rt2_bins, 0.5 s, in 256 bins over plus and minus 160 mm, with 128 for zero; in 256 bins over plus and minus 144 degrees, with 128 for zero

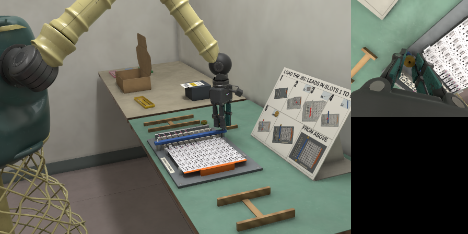R 611 -609 79, 0 -1 -100, -100 -2 0, 24. Base. Camera -597 -1501 642, 68 65 -33, 67 -74 -7

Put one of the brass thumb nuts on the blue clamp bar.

0 129 128 123 128 128 128 222 128 128 128
